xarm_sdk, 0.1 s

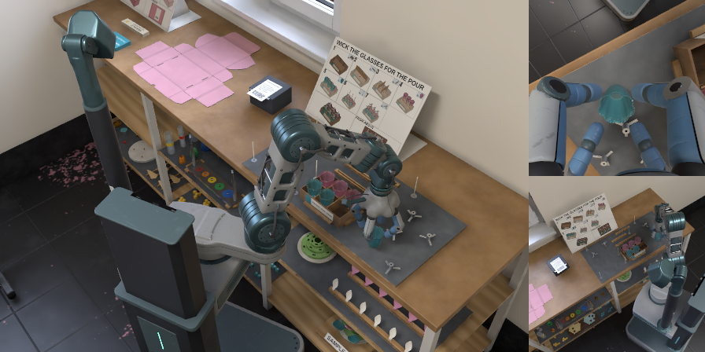R 312 -395 84, 0 0 -100, 100 -5 0, 58, tips 0 -38 157, 38 0 157, 0 38 158, -38 0 157. Base. Camera -783 -666 1385, 62 35 -70, 46 -89 -4
arm.set_servo_cartesian([311.5, -395.1, 83.8, -179.9, 0.1, 87.0])
arm.set_gripper_position(305)
arm.move_thumb(0.0, -38.2, 157.1)
arm.move_index(37.9, 0.0, 157.1)
arm.move_middle(0.0, 38.4, 157.5)
arm.move_ring(-38.0, 0.0, 157.3)
base.move(0.0, 0.0, 0.0)

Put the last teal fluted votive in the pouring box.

arm.set_servo_cartesian([311.6, -395.4, 69.7, -179.9, 0.2, 87.0])
arm.set_gripper_position(307)
arm.move_index(37.7, 0.0, 157.1)
arm.move_middle(0.0, 38.2, 157.5)
arm.move_ring(-37.9, 0.0, 157.3)
